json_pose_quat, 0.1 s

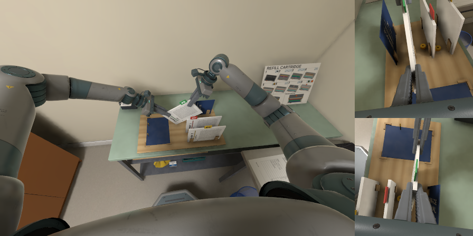R 606 -149 221, 6 39 -92, 100 -8 3, 8. L 618 -23 135, -4 -76 -65, -100 8 -3, 7. Base. Head -8 53. Camera 130 -11 737, 59 -8 -80, -14 -99 0
{"right": {"position": [0.606, -0.149, 0.221], "rotation": [0.127, -0.716, -0.668, -0.160], "gripper": 0.008}, "left": {"position": [0.618, -0.023, 0.135], "rotation": [0.295, 0.612, -0.672, 0.293], "gripper": 0.007}, "base": [0.000, 0.000, 0.000], "head": [-0.139, 0.923]}

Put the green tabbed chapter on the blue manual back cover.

{"right": {"position": [0.606, -0.150, 0.221], "rotation": [0.127, -0.716, -0.668, -0.159], "gripper": 0.000}, "left": {"position": [0.619, -0.022, 0.134], "rotation": [0.295, 0.613, -0.672, 0.293], "gripper": 0.047}}
